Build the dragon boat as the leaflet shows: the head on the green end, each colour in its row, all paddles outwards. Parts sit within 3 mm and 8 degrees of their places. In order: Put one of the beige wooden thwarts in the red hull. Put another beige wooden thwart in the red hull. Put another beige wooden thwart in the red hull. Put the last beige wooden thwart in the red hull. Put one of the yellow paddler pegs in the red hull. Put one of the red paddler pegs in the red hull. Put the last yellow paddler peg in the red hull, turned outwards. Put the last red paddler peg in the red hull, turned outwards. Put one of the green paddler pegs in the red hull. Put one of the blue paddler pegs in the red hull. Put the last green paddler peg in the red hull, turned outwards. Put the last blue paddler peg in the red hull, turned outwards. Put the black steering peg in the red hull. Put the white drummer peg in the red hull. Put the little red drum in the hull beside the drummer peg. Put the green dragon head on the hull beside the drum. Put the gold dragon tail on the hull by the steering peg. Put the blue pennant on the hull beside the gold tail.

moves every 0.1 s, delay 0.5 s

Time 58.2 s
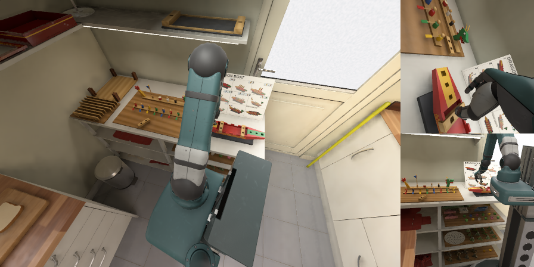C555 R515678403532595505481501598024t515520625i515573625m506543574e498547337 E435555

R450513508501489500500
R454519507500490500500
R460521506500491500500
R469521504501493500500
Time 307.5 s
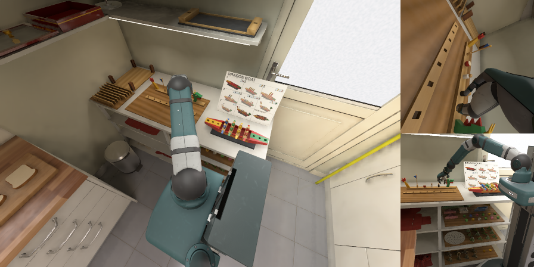C555 R466689469534591525441500580014t515527625i515567625m506544574e476587365 E435555

R500501501t500499500i500502500
R504502508500501500500t500497500i500503500
R508505516
R511510525500502500500
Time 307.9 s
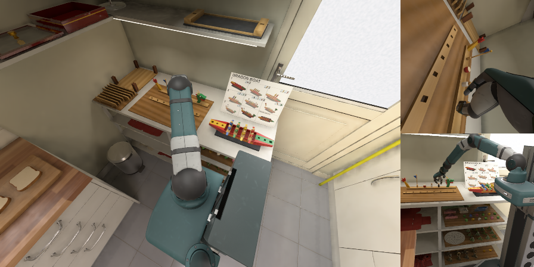C555 R465689469534591525441500580014t515527625i515567625m506544574e477587364 E435555

R513514530500503500500
R513516524
R511517514501502500500
R507514507
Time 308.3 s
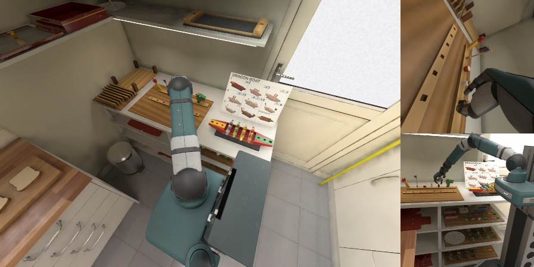C555 R467689472534591524441500581017t515525625i516569625m506544574e478591366 E435555

R504510504
R502505502
R500502500
R500500500
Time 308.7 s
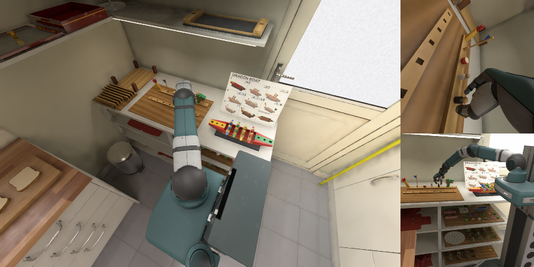C555 R472696482535591523444501583018t515524625i516570625m506544574e480609368 E435555

hold
hold
hold
R500500499
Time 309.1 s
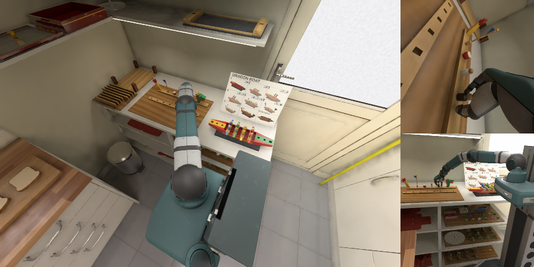C555 R474699483535591523445500583018t515524625i516570625m506544574e481614369 E435555

hold
R498500500
R497501501
R497501501
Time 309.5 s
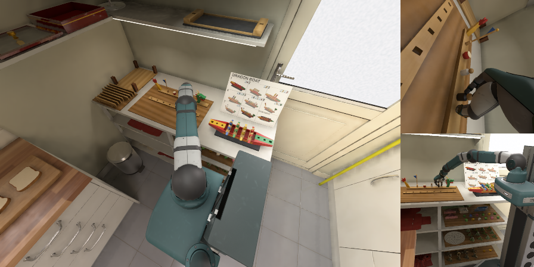C555 R474699483535591523445500583018t515524625i516570625m506544574e481614369 E435555

hold
hold
hold
hold
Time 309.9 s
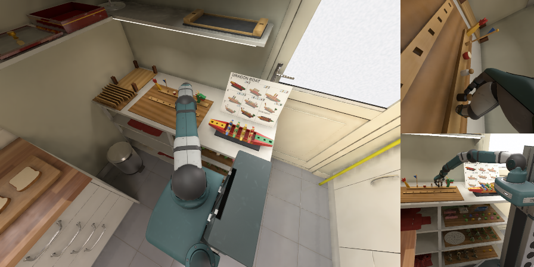C555 R473700483535591523444500583018t515524625i516570625m506544574e480614369 E435555

hold
R499499500
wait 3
Rt500506500i500496500
hold
Rt500506500i500496500
Rt500505500i500496500
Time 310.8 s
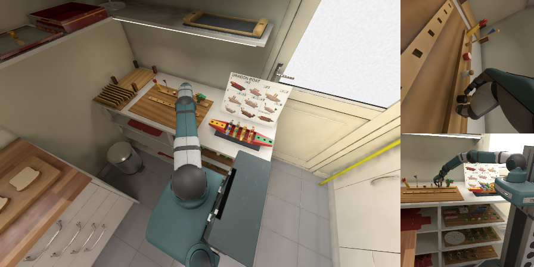C555 R472699484535591523444500583018t515524625i516570625m506544574e480615369 E435555

Rt500504500i500496500
Rt500505500i500496500
Rt500505500
Rt500503499i500497499
Rt501506498i501493498m500500497
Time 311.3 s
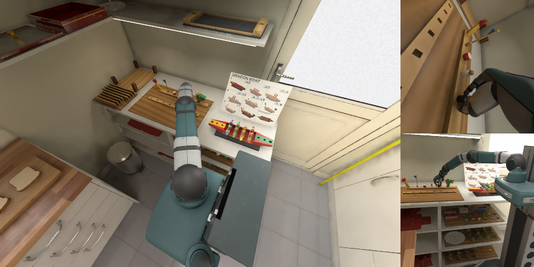C555 R472699484535591523444500583009t515530625i516565625m506544574e480615369 E435555

Rt501507497i501492497
Rt501508498i501491498m500500497
Ri501492498m500500497
Rm500500497
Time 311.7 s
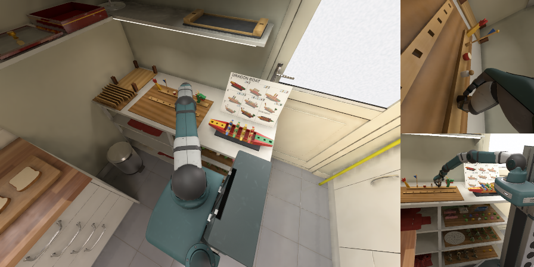C555 R472699484535591523444500583006t515533625i515563626m506544574e480615369 E435555

Rm500500497
hold
Rm500500497
hold
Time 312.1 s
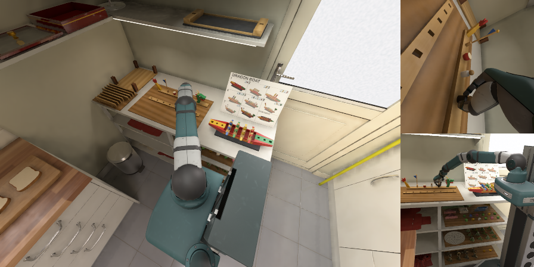C555 R472699484535591523444500583005t515533625i515562625m507544570e480615369 E435555

R500497500m500500497
R500491500
R500485499m500501498
R500481496
R500476487
R501474472500499500500
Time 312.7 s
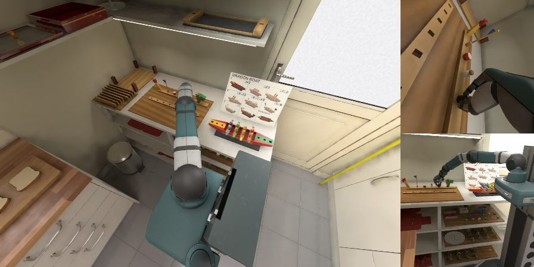C555 R472699484535591523444500583005t515533625i515562625m507544565e480614369 E435555

R502474460
R502476452
R502478450
R503479450
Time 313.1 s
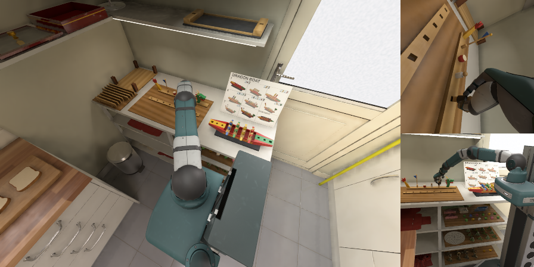C555 R472691481534591524444500583005t515533625i515562625m507545563e480602368 E435555

R503480451
R503481452499499500500
R503483458
R502486466
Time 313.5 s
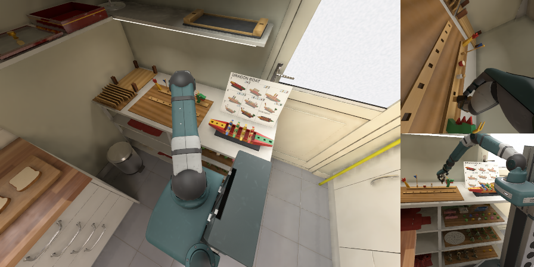C555 R473680462534591525444499583005t515533625i515562625m507545563e480575360 E435555

R502490476
R502494485
R501497492
hold
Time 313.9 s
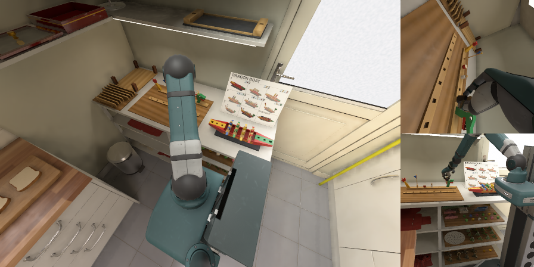C555 R474672442534590525443499582005t515533625i515562625m507545563e481557348 E435555

hold
hold
B497500501
B488500501
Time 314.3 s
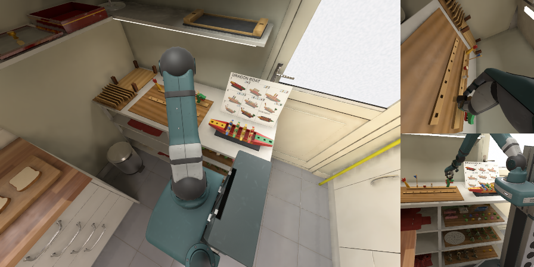C555 R474669434534591525443499582005t515533625i515562625m507545563e481552343 E435555

R501499499 B474500500
B461500500
B450500500
B443500500
B439500501
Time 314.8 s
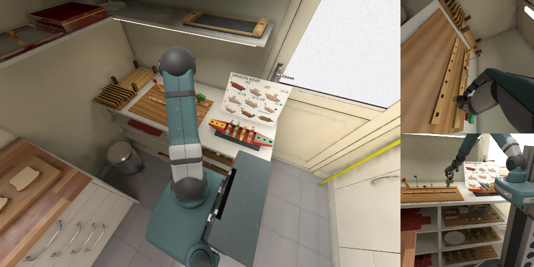C555 R474669434534591524443500582005t515533625i515562625m507545563e483552342 E435555

B439500501
B441500501
B447500500
B456500500
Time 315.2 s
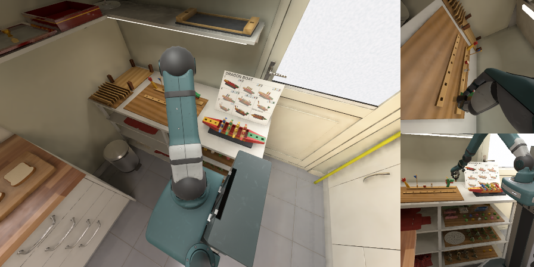C555 R474669434534591524443500582005t515533625i515562625m507545563e485552341 E435555

B468500500
B481500500
hold
hold
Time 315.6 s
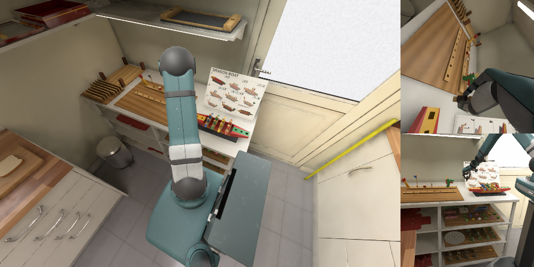C555 R474669434534591524443499582005t515533625i515562625m507545563e483552342 E435555

hold
hold
hold
hold
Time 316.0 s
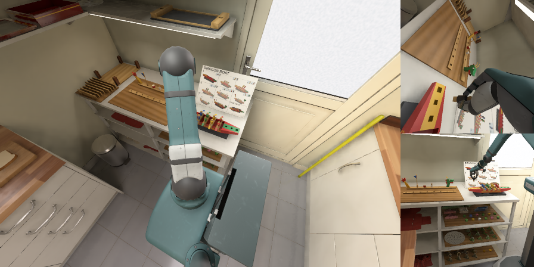C555 R474669434534591525443499582005t515533625i515562625m507545563e481552343 E435555

hold
R505505497500501500500
R511511494
R517518490499502499500
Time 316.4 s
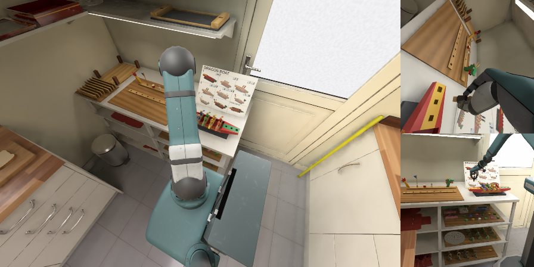C555 R474669434534591524443499582005t515533625i515562625m507545563e481552343 E435555

R520523489499502499500
R516524491499502499500
R510521495
R504516498
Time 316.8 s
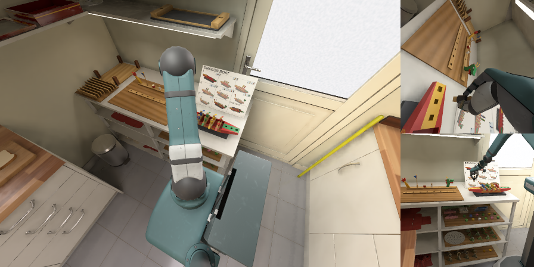C555 R476670433534591524444499583005t515533625i515562625m507545563e482553344 E435555

R502511499
R501505500
hold
hold
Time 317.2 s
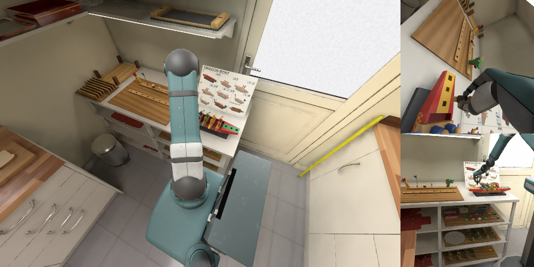C555 R482680429536591522446501584005t515533625i515562625m507545563e484557348 E435555

R500500500500500500500
hold
hold
hold
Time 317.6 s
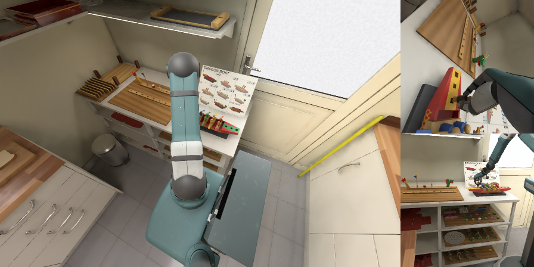C555 R483684429537590522446502584005t515533625i515562625m507545563e485558349 E435555

hold
hold
hold
R501500499
hold
R500500500
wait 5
R501502500
R502504499
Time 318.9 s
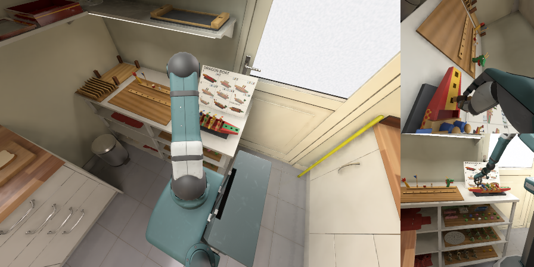C555 R483684428537590522446502584005t515533625i515562625m507545563e485559349 E435555

R502506499
R501508500
hold
R500501500500500500500
hold
R500500500
R500501500
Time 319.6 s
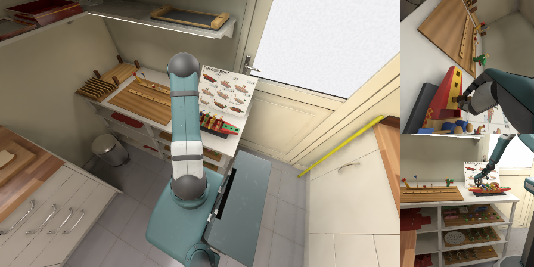C555 R484686428537590522446502584005t515533625i515562625m507545563e485560351 E435555

R500504500
R500506500
R500506500
R500505500t500508497m500500499
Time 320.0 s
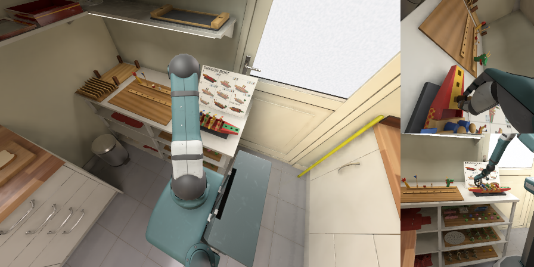C555 R484687428537590522446502584005t515533625i515562625m507545563e485560351 E435555

hold
hold
hold
Rt501506499i501494499
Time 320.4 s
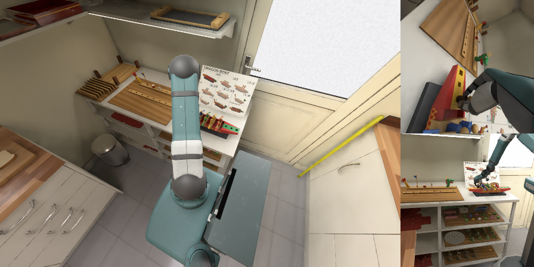C555 R484689428537590522446502584005t515533625i515562625m507545563e485562352 E435555

Rt500502500i500498500
Rt500499500i500501500
Rt500497500i500503500
Rt500496500i500505500
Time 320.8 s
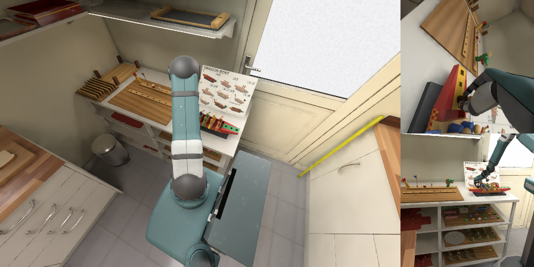C555 R484689428537590522446502584005t515533624i516562625m507545563e485562352 E435555

hold
Rt500497500i500502500m500499504
Rm500498507
Rt501498500m500498507
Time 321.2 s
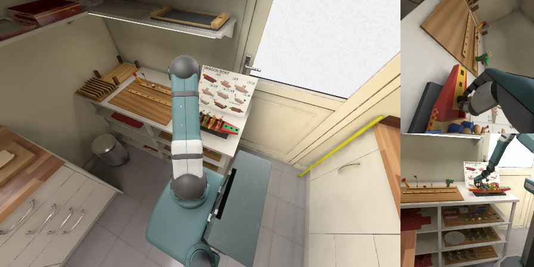C555 R484689428537590522446502584008t515531624i515564626m507545562e485562352 E435555

Rm499500506
R499499500m499501504
R497493498m500501503
R494484497499499500500m500500502
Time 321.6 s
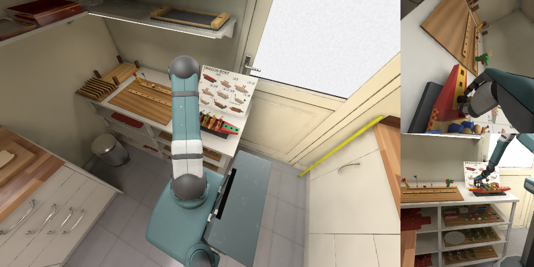C555 R484689428537590522446502584013t514528624i515567626m507543566e485562352 E435555

R493473498m500500502
R495465502500500501500
R500466510499503502500
R506471519498505503500
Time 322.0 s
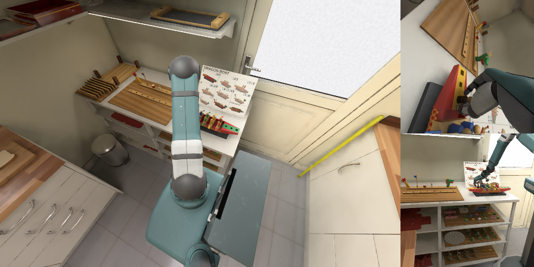C555 R484688428537590522446502584014t515527624i516568626m506543572e485561351 E435555

R513478533498509505500
R518485544498512507500
R520493550498513508500
R521497551498514508500
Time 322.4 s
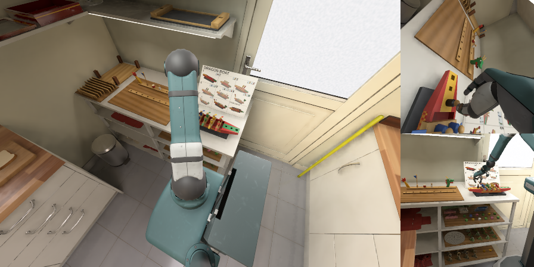C555 R482675429535591520447502585014t515527624i516568626m506543574e484554345 E435555

R521499549498513508500
R520500546499512507500
R517500539499510506500
R513500530500508504500
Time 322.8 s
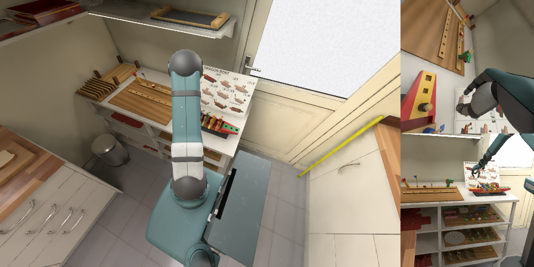C555 R488668446529595512461501592014t515527624i516568626m506543574e488558349 E435555

R509500520500505503500
R505500512500503502500
R502500506
hold
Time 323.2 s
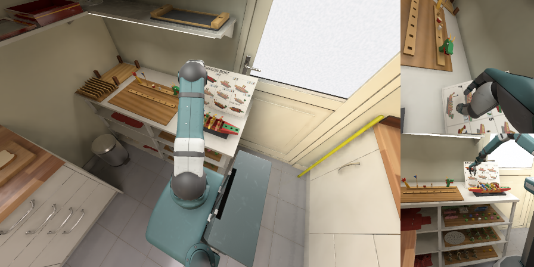C555 R496668466520598503479501598014t515527624i516568626m506543574e491573359 E435555

R500500500501500500500
hold
hold
hold
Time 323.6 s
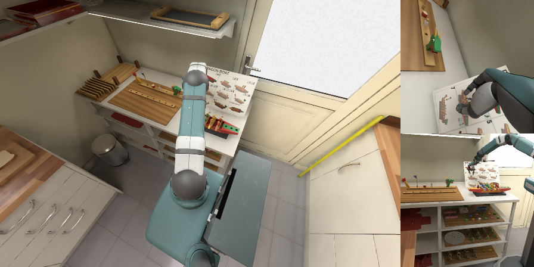C555 R499668472517599502484501599014t515527624i516568626m506543574e493580362 E435555

B505500500
B514500500
B524500499
B532500499
R500500500 B541500499
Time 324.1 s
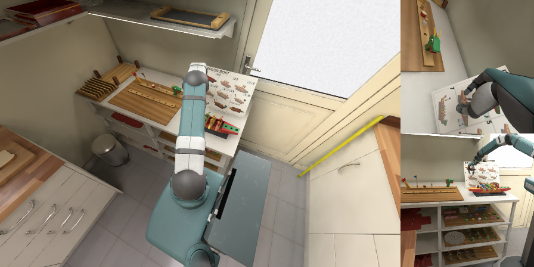C555 R499668472517598503484500599014t515527624i516568626m506543574e493580362 E435555

B549500499
B556500499
B561500499
B564500498
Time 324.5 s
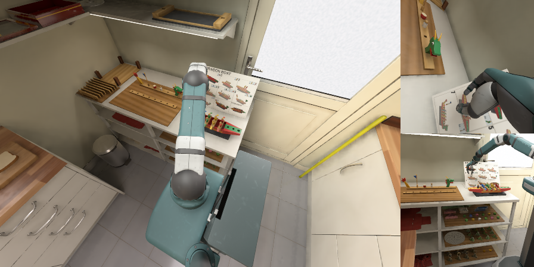C555 R499668472517598503484500599014t515527624i516568626m506543574e491580363 E435555

B567500498
B569500498
B569500499
B567500499
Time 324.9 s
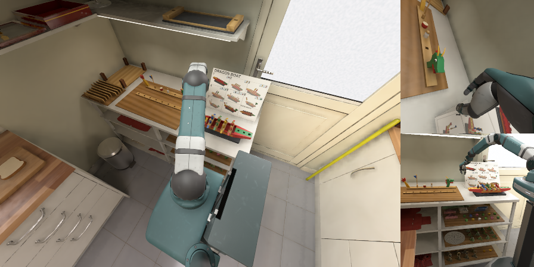C555 R499668472517598503484500599014t515527624i516568626m506543574e490580364 E435555

B564500499
B559500498
B553500498
B546500499
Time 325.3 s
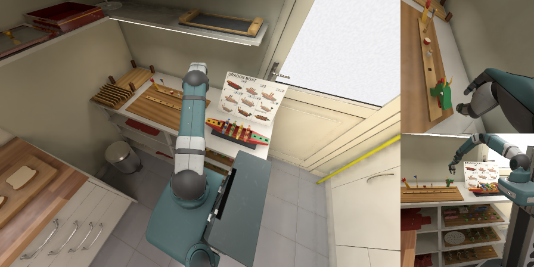C555 R499668472517598503484500599014t515527624i516568626m506543574e489580364 E435555

B538500499
B529500499
B520500500
B510500500
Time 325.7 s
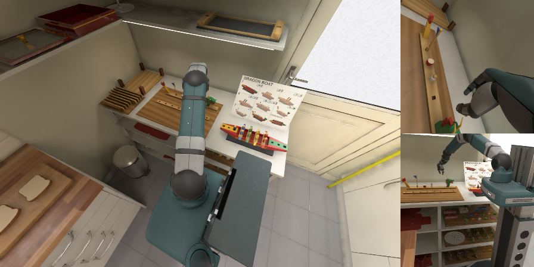C555 R499668472517598502484500599014t515527624i516568626m506543574e491580363 E435555

hold
hold
hold
hold
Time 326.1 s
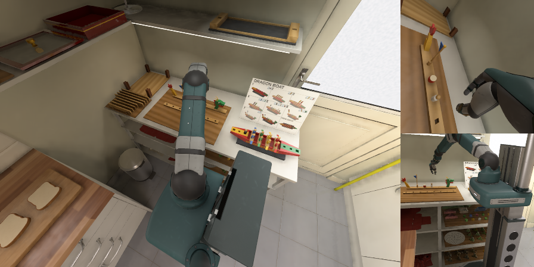C555 R499668472517598502484500599014t515527624i516568626m506543574e493580362 E435555

R497507500t500497500i500502500
R495516499500499500500
R491527498
R488534498500498500500
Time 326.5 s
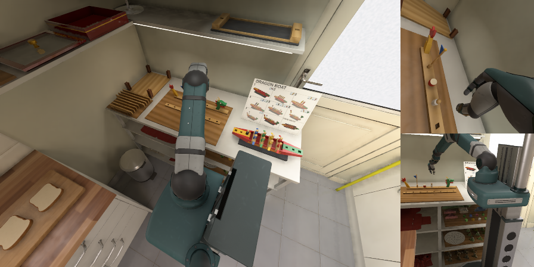C555 R499668472517598503484500599014t515527624i516568626m506543574e493580362 E435555

R491533498
R495527499
R498518500
R500511500
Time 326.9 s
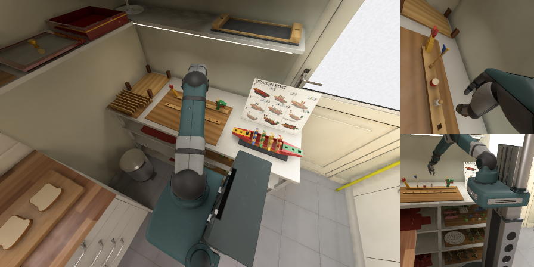C555 R497673472517598503483500599017t515524625i516569626m506543574e492583363 E435555

R500505500
R500501500
hold
hold
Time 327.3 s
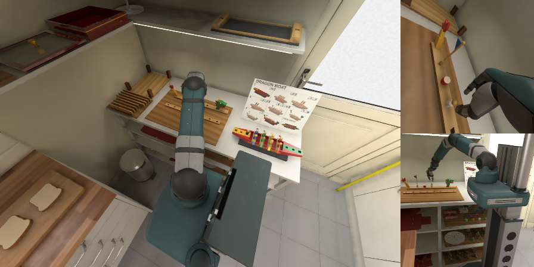C555 R494686471517599503482501598018t515524625i516569626m506543574e491590366 E435555

R501507501
R502516502
R503521502501501500500
R503521501
R502517500
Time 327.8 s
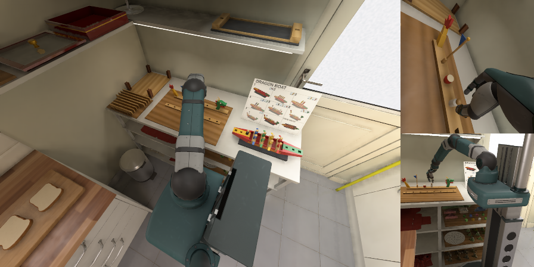C555 R494688471517598503482500598018t515524625i516569626m506543574e491591366 E435555

R502511500
hold
hold
R500500500
